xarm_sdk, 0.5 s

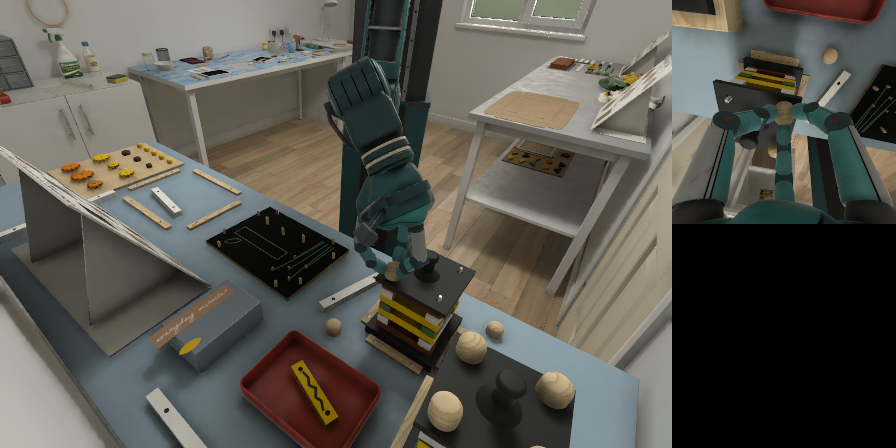R 504 83 158, -5 12 -99, -71 -70 -4, 18, tips 0 -17 152, 16 9 154, -15 8 153. Base. Camera 900 75 501, -80 -17 -58, -23 97 3
arm.set_servo_cartesian([503.9, 82.9, 158.4, -177.4, 6.7, -45.2])
arm.set_gripper_position(104)
arm.move_thumb(0.0, -16.8, 152.3)
arm.move_index(15.9, 9.2, 154.1)
arm.move_middle(-14.7, 8.5, 153.0)
base.move(0.0, 0.0, 0.0)

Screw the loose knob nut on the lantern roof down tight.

arm.set_servo_cartesian([504.4, 82.4, 164.0, -176.6, 5.9, -39.4])
arm.set_gripper_position(77)
arm.move_thumb(0.0, -15.5, 152.5)
arm.move_index(10.7, 6.0, 149.6)
arm.move_middle(-14.7, 8.3, 151.9)
base.move(0.2, 0.0, 0.0)
